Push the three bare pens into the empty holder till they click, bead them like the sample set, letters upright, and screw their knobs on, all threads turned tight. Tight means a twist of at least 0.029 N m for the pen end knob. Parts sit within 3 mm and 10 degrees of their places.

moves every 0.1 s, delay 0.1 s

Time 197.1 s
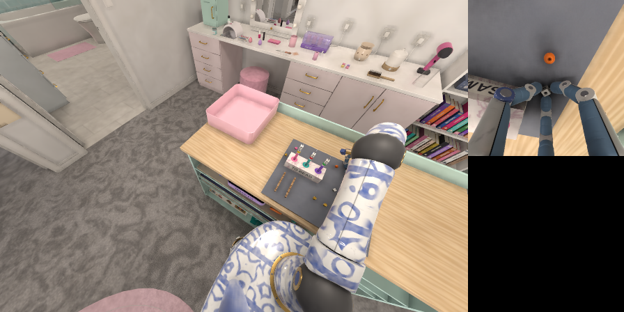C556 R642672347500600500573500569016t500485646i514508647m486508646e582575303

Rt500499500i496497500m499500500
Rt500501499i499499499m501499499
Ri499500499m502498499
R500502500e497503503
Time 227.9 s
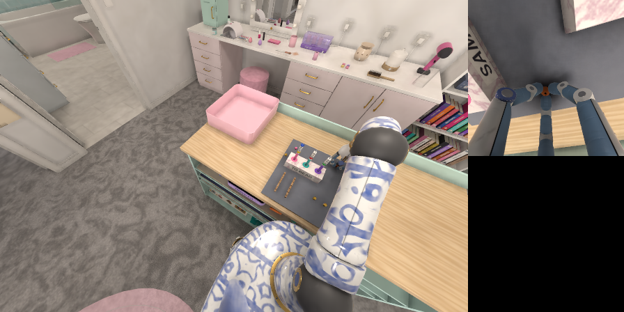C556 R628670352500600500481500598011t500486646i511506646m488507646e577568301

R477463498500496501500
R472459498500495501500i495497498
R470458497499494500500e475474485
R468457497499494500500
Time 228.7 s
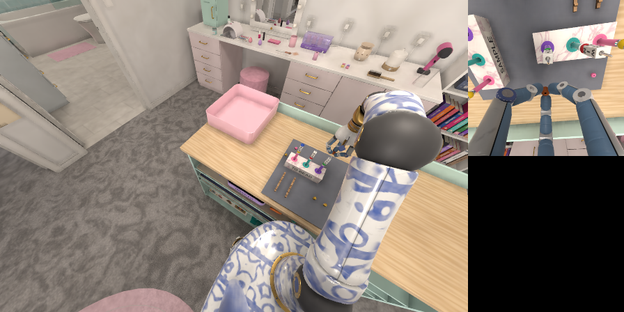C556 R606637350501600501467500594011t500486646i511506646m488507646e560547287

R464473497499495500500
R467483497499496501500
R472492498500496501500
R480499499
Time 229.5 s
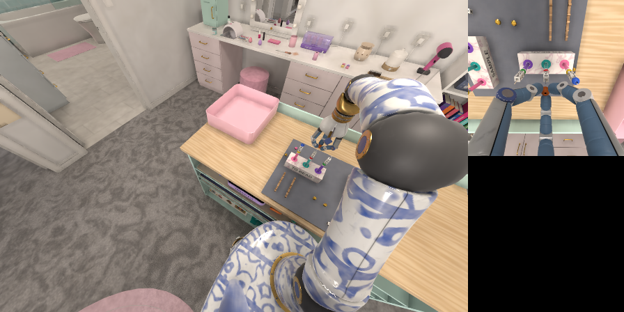C556 R585625348501600500457500590011t500486646i511506646m488507646e551539278

hold
hold
hold
R500502499
R500504499501500500500
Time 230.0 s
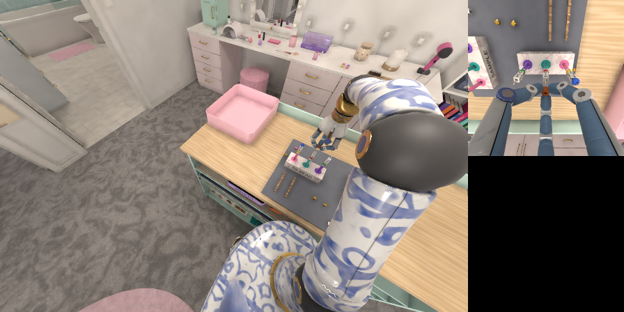C556 R585626348500600500457500590011t500486646i511506646m488507646e551539278

R500507499503500500500
R500508499
R501508499502500500500
R500507500
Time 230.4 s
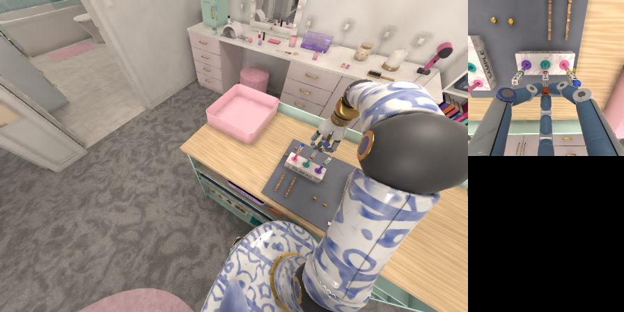C556 R585628348500600503457497590011t500486646i511506646m488507646e551539277

R500508500
R500509500
R500508500
R500506500
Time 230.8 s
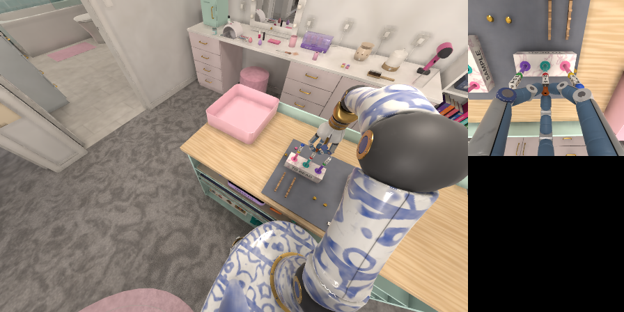C556 R585632348500600504457497590011t500486646i511506646m488507646e552539278

R500504500
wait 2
Ri496498498m504498498
Rt500501499i499499499m501499499
Rt500499500i501500500m499500500
Rt500498500i501501500m499501500
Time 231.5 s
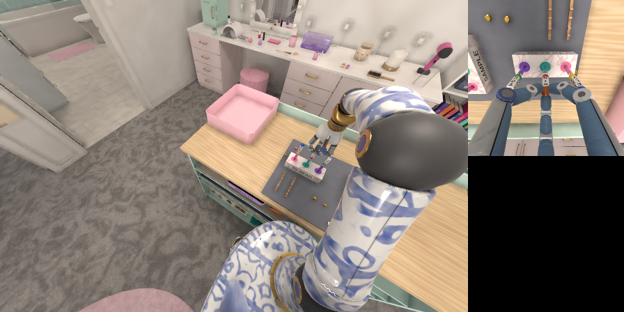C556 R585634348500600504457497590012t500486646i512506646m488507646e552539278

Rt500498500i502501500m498501500
Rt500497500i502502500m498501500
Rt500495500i506503500m495503500
Rt500495500i506504500m495503500
Rt500496500
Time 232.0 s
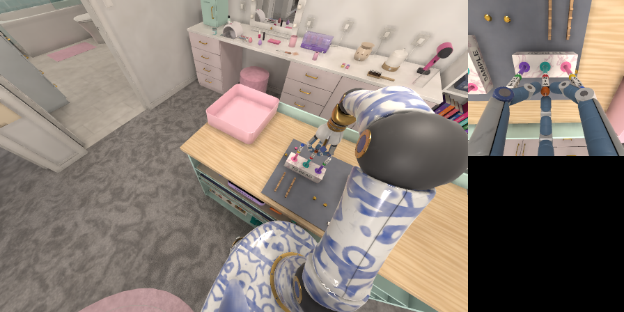C556 R585634348500600504457497590018t500482646i514508646m485508646e552539278

hold
R500499500
R500495500m499501500
R500489500
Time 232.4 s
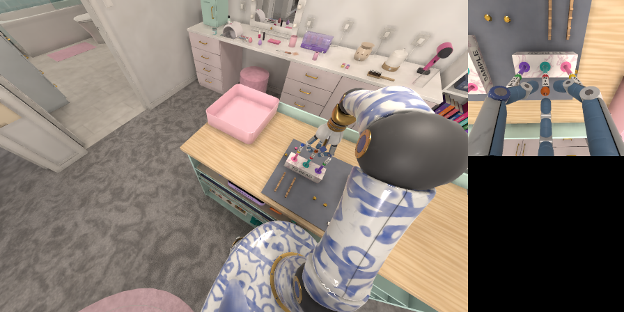C556 R585634348500600504457497590028t500478646i519511646m481511646e552539278

R500483503500501500500
R500479508
R499479518499501500500
R498482528499502500500
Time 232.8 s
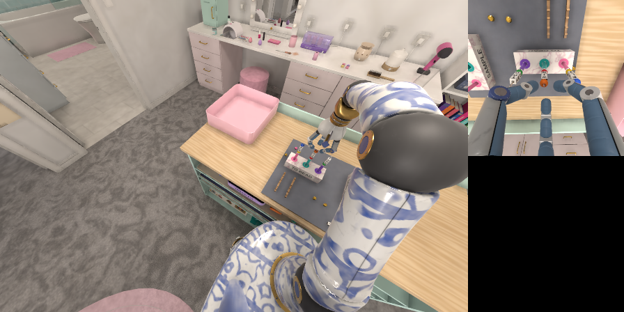C556 R585627350500600504457497590029t500478646i519511646m481511646e551539277

R498489540e500521531
R498495546500502500500
R498503547500503500500
R498510543500503500500
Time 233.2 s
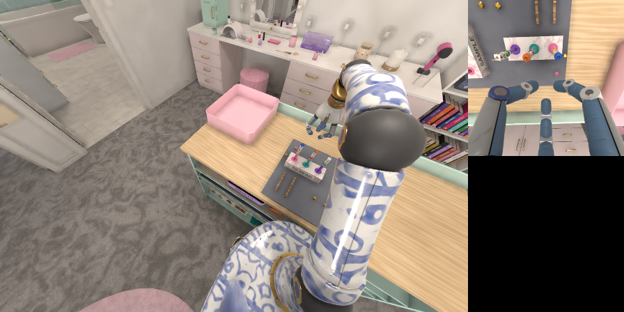C556 R584622365501600502460498592029t500478646i519511646m481511646e552547289

R499520534500502500500
R499530525500502500500
R499539513500503501500
R499547505
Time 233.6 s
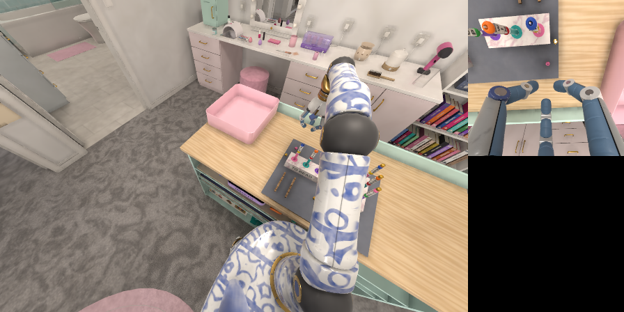C556 R583629379500600501463499593029t500478646i519511646m481511646e555561302

R500550501500502500500
R500550500500502499500
R500545500500502500500
R500538500500502500500
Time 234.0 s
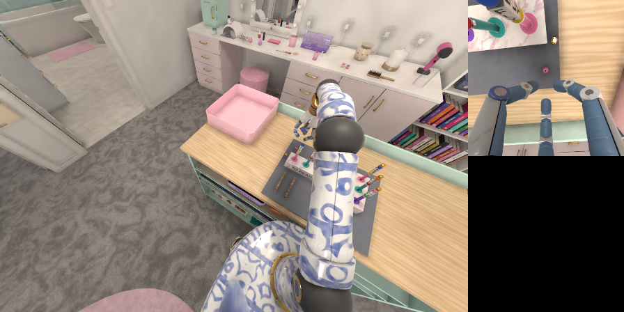C556 R583650381500600500467500594029t500478646i519511646m481511646e555567307

R500526500e497510506
R500516500e496506504
R500508499
hold
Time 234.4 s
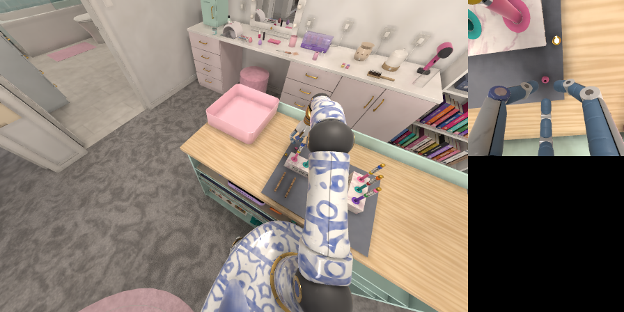C556 R583662381500600500468500595029t500478646i519511646m481511646e555572310

hold
hold
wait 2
R500503500
R500507500
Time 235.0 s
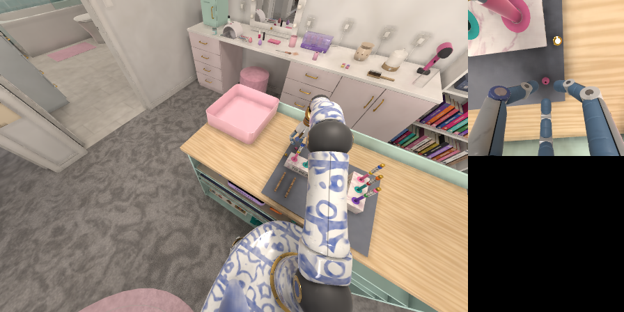C556 R583663381500600500468500595029t500478646i519511646m481511646e555572310

R500512500
R500515500
R500515500
R500513500
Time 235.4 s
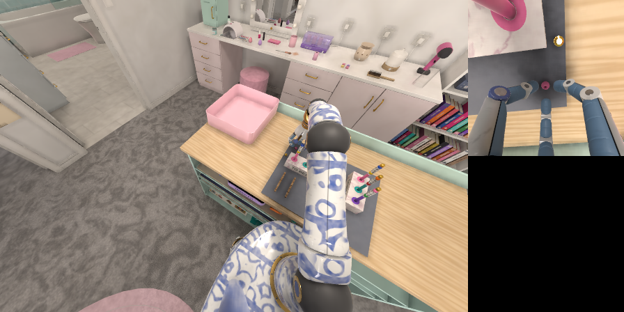C556 R583668381500600500468500595029t500478646i519511646m481511646e555574311

R500509500
R500505500
R500502500
hold
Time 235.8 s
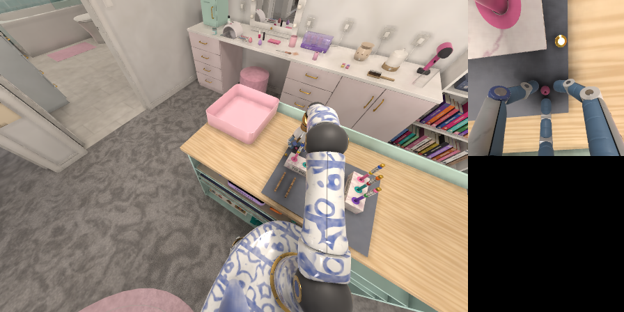C556 R583672381500600500468500595029t500478646i519511646m481511646e555576312

hold
Rt500502500i498499500m502499500
Rt500504500i496498500m503498500
Rm503498500
Rt500504500i496498500m504498500
Rt500504500i496498500m504498500
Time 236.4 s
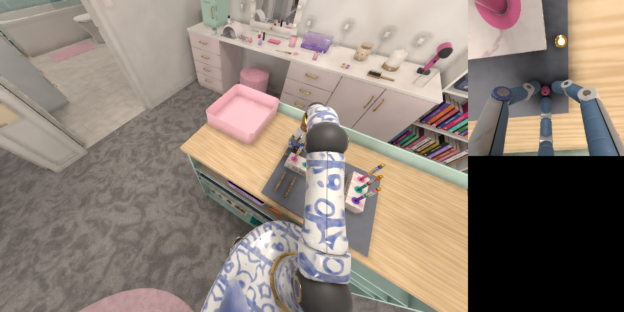C556 R583672381500600500468500595023t500481646i516510646m483510646e555576312

Rt500504500i496498500m504498500
Rt500504500i496498500m504498500
Rt500504500i496497500m504498500
Rt500504500i496497500m504497500
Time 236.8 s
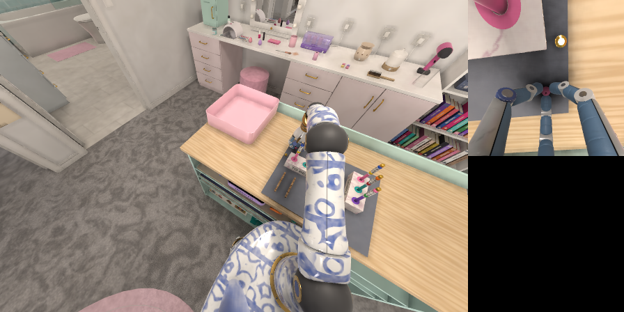C556 R583672381500600500468500595014t500486646i512508646m487508646e555576312

Rt500500499i499499499m501499499
hold
R500502500t500500499
R500503500
R500503500
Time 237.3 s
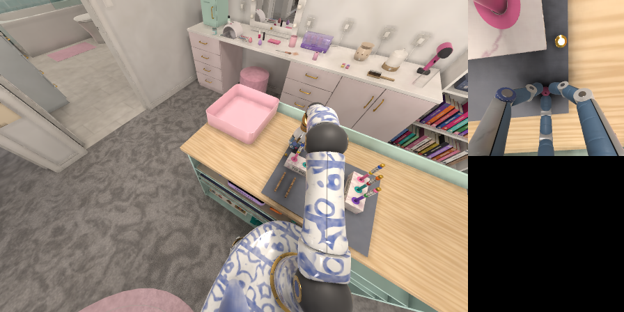C556 R583672381500600500468500595012t500486646i512507646m487507646e555576312

hold
hold
R500498500t500504499i496498498m504497498
R500494500t500504498i495498497m505497497
R500486500t500504498
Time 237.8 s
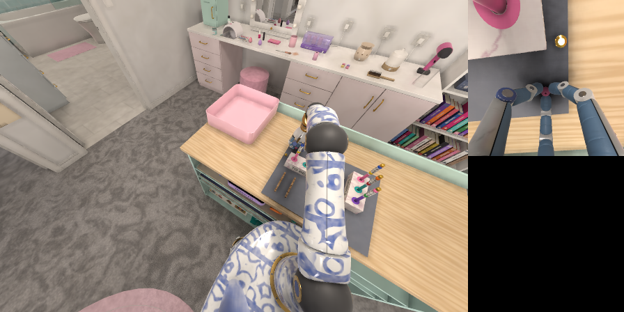C556 R583672381500600500468500595012t500486646i512507646m487507646e555576312

R500479500t500504498i495497498m505497497
R500469500m505497498
R500461500500499500500
R500455499
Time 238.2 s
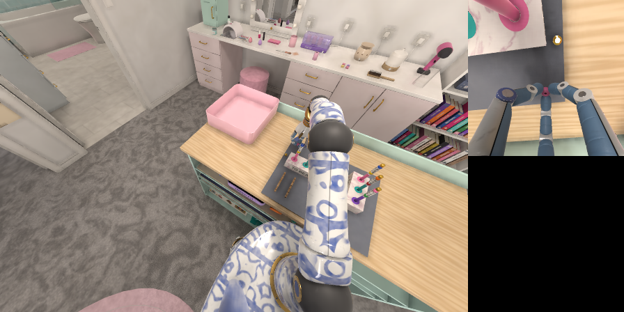C556 R583662381500600500468500595011t500487646i511506646m488507646e555572310

R501452498499498500500
R503453492499497500500
R506457485500497500500
R509466474500497500500
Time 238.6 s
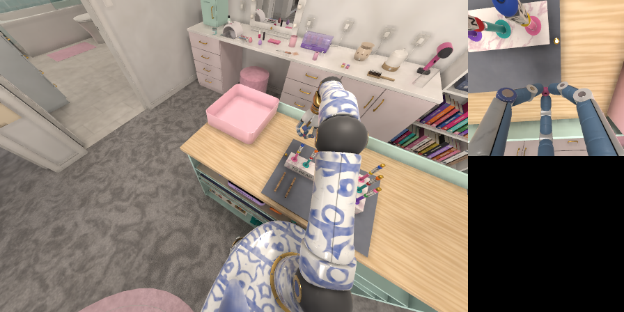C556 R584642379500600500465500594011t500487646i511506646m488507646e555565305

R512473464500497500500e497468473
R515478456499497500500e497468469
R516482452499497501500e499469466
R517485450499497500500
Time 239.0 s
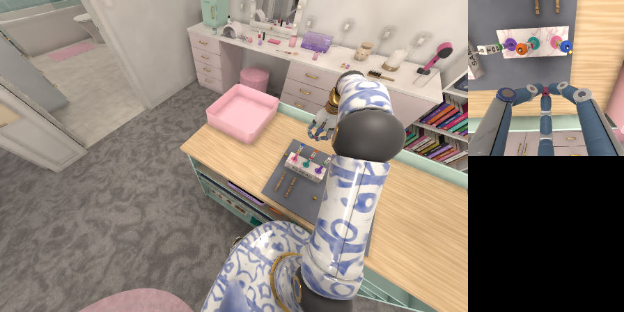C556 R588632366500600501461499592011t500487646i511506646m488507646e554551294

R516486451499498500500
R514488457499498500500
R512492466499498500500
R508497477
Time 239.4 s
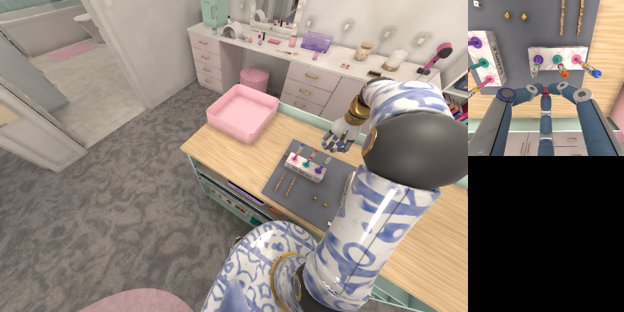C556 R595626346500600501458499591011t500487646i511506646m488507646e555540279

R505500487
R502501494
R501502498
hold
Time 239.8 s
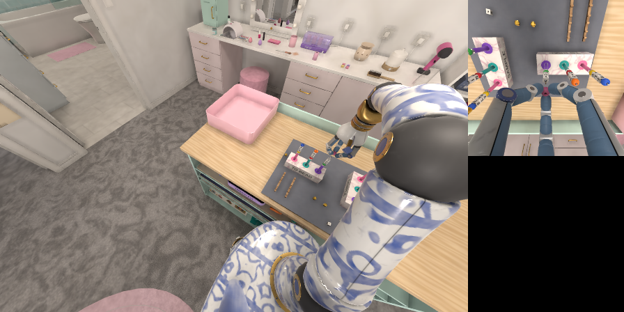C556 R597625339500600500457500590011t500487646i511506646m488507646e555538274

hold
hold
R500502500
R500504500
R500506500501499500500
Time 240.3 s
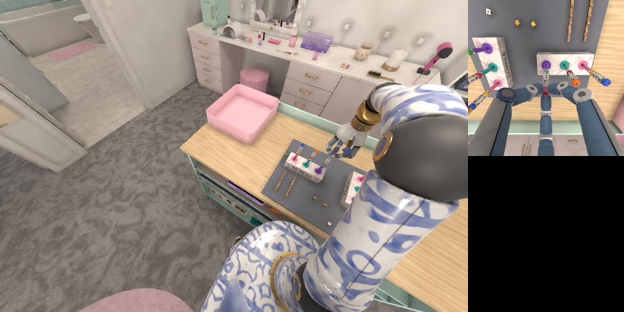C556 R597626340500600500457500590011t500487646i511506646m488507646e555538275

R500508500
R500508500501500499500
R500508500
R499508500
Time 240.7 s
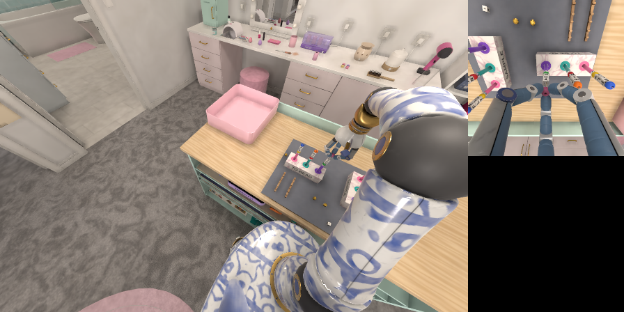C556 R597629340501600501456499590011t500487646i511506646m488507646e555538275

R500508500
R500508500
R500507500
hold
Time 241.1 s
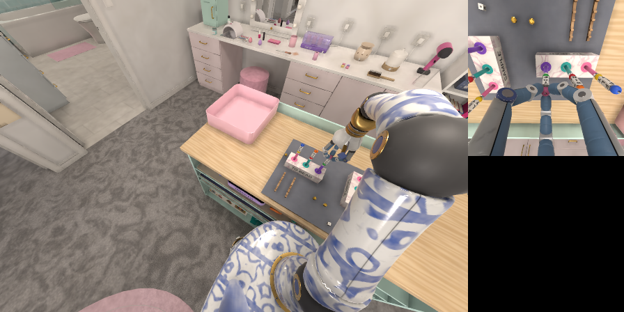C556 R597633340501600501456499590011t500487646i511506646m488507646e555539276

hold
hold
Rt500502499i498499499m503498499
Rt500500499i499500500m501500500
Rt500499500i501500500m499500500
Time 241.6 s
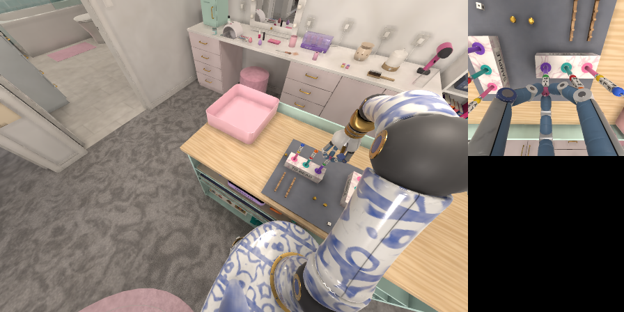C556 R597634340501600502456499590011t500487646i511506646m488507646e555539276

Rt500498500i502501500m498501500
Rt500498500
Rt500497500i503502500m497502500
Rt500494500i506504500m495503500
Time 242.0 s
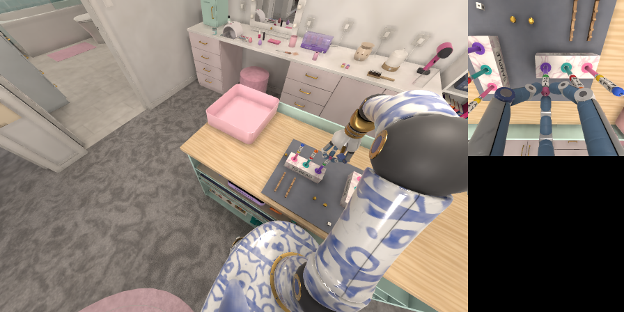C556 R597634340501600502456499590015t500484646i513507646m486508646e555539276

hold
hold
hold
R500498499t500499500i501501500
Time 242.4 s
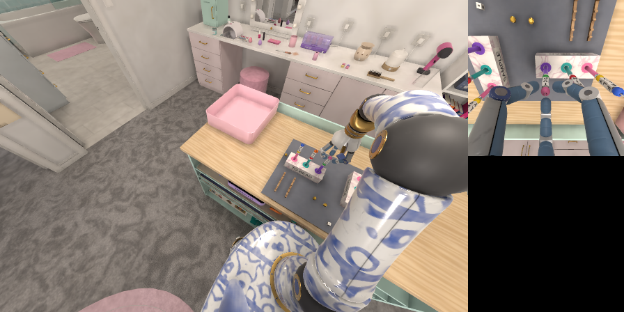C556 R597634340501600502456499590026t500479646i518511646m481511646e555539276

R501493499
R502490495
R505489488500501500500t500499501
R508493479
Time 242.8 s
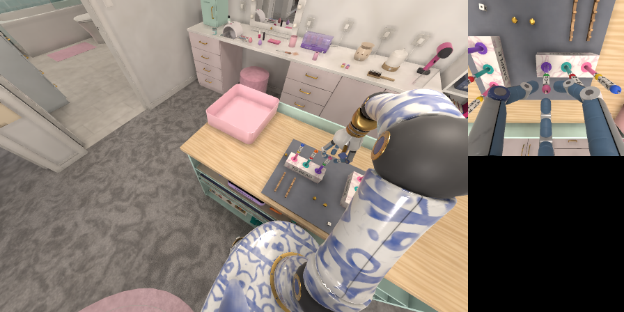C556 R598631339501600502456499590028t500478646i519511646m481511646e555538275

R511497471499502501500
R510507466499503501500
R506517465500504500500
R498527469500504500500
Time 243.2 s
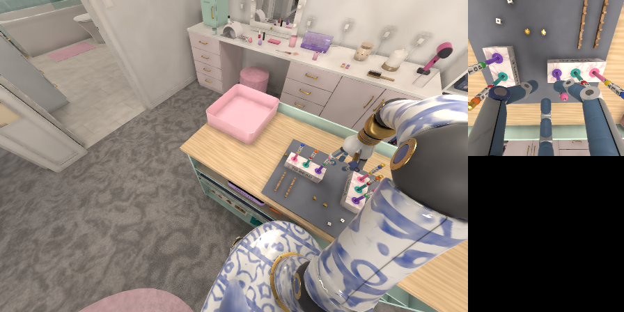C556 R602631328500600501459499591029t500477647i519512646m481511646e556535268

R490535474499503500500
R483541479499503500500
R479543483499504500500
R480540485
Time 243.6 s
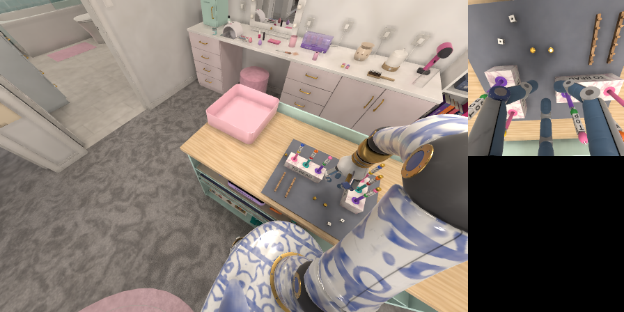C556 R598645316501600501464499593029t500477647i519512646m481511646e556534266

R482536487500503501500e498506514
R485528489e498505512
R490519493500502500500e500504508
R495511496
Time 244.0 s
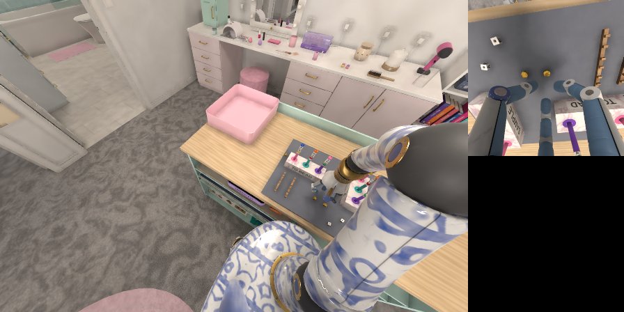C556 R591660311500600500468500595029t500477647i519512646m481511646e555536271

R498504498
hold
hold
hold
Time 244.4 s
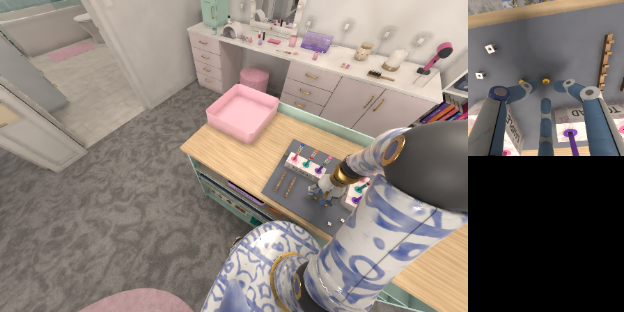C556 R589663310500600500469500595029t500477647i519512646m481511646e555536272

R500503501
R500507501
R500512501
R500515501
R500515500
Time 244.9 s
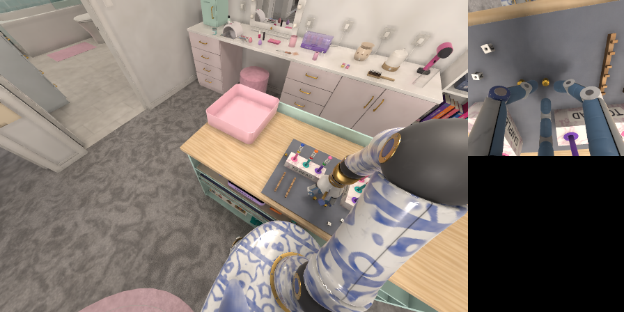C556 R589665310500600500469500595029t500477647i519512646m481511646e556538274

R500513500
R500509500500500500500
R500505500
hold
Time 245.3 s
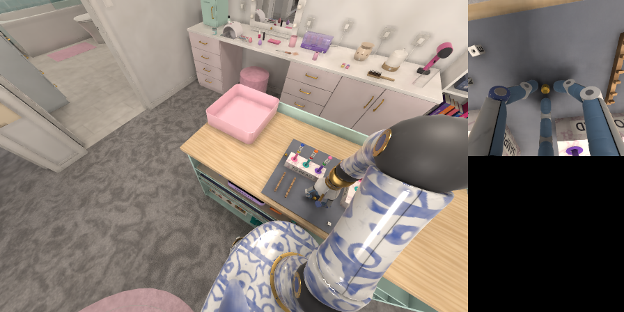C556 R589671310500600500469500595029t500477647i519512646m481511646e558540278

R500500500
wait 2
Rt500503500i499499501m502499500
Rt500506500i497498501m504498500
Ri497497500
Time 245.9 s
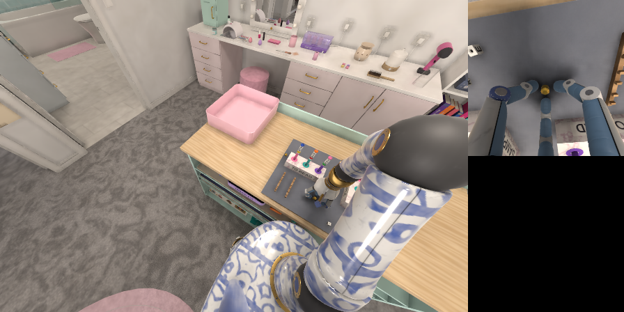C556 R589672310500600500469500595027t500478647i519511647m482510646e559540278

Rt500506500i495497500m504498500
Rt500506500i495497500m504498500
Rt500505500i495497500m504498500
Rt500506500i495497500m504497500
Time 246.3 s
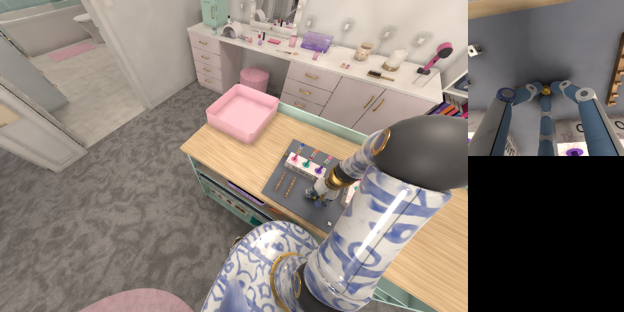C556 R589672310500600500469500595015t500486647i514508647m486508647e559540278

Rt500506500i495497500m504497500
Rt500502499i498499499m502499499
Ri498499498
Rt500500498
R500502500
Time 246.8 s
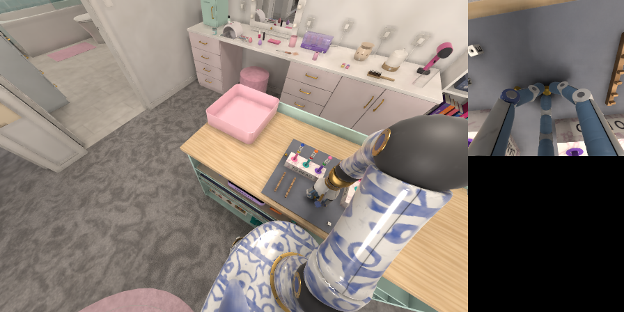C556 R589672310500600500469500595011t500488647i512507648m487507647e559540278

R500503500
hold
hold
R500498500t500504499i496498498m504498498
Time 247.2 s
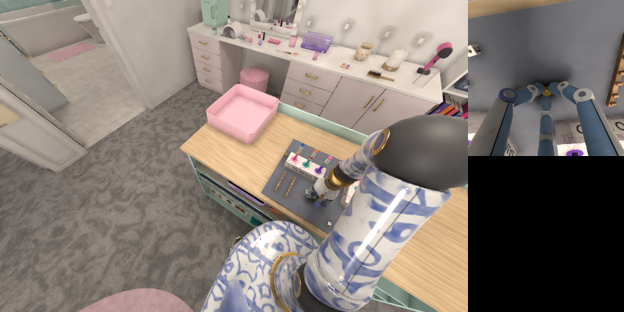C556 R589672310500600500469500595011t500488646i512507647m488507647e559541279

R500493501500499500500i495497498m505498498
R499484505500498500500
R496475510500496500500m505497497
R493466517500493500500
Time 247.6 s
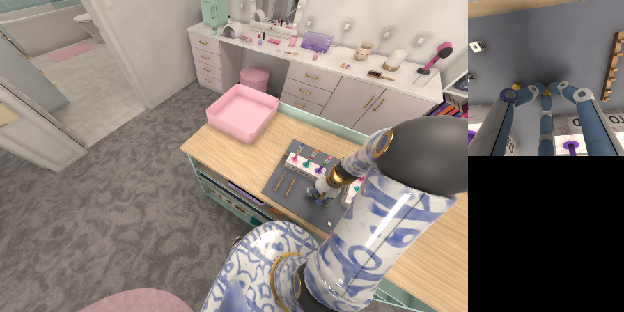C556 R589668312500600500467500594010t500488647i512507647m488507647e557539277

R492460522500491500500
R492456525500490500500
R491455527500489500500
R490455529500488500500
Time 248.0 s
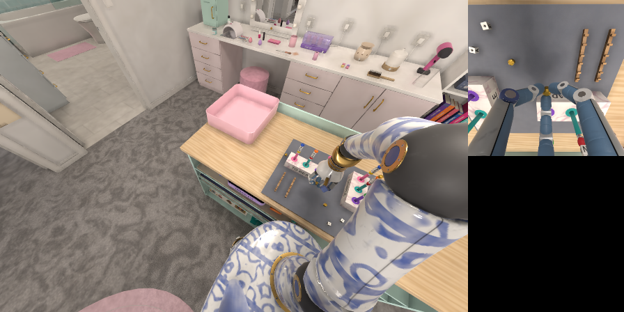C556 R586653319500600500456500590010t500488647i512507647m488507646e553535269

R489456531499488500500
R488461534499488500500
R487467538500488501500
R486474542500488501500
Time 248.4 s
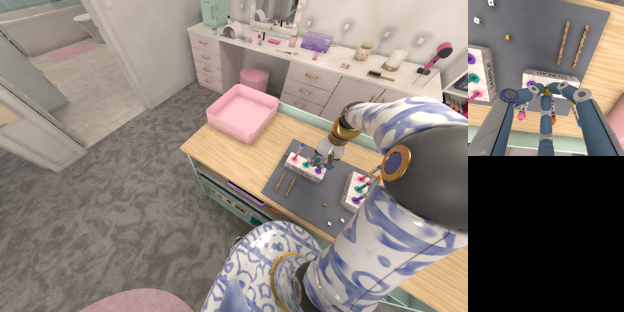C556 R581633334501600500440501580010t500488647i512507647m488507646e551534267

R485480544500489500500e494511526
R485487541500490500500
R488493534501492500500
R492498523501495500500
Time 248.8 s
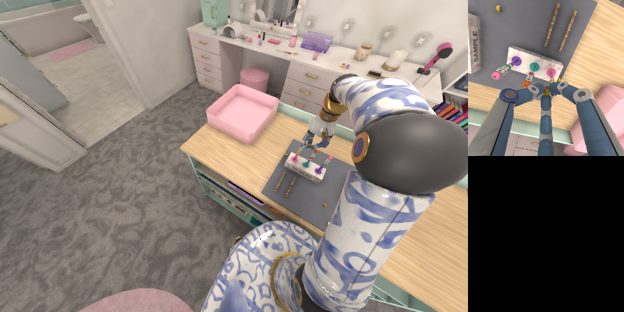C556 R575626351500600499428501570010t500488647i512507647m488507646e549538276

R496500513501497500500
R498501506
R500502502t500504498m504498499
hold
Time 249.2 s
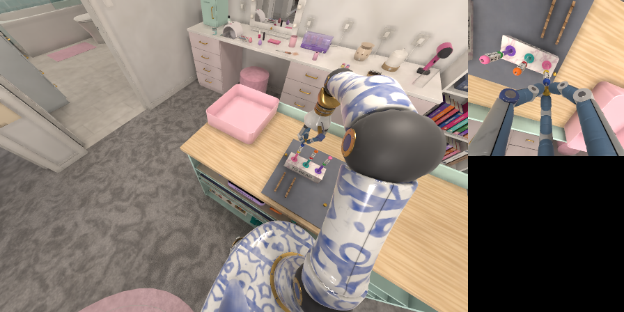C556 R573626356500600500426500567010t500488647i512507647m488507646e549541281

hold
hold
R500502499
R500504499
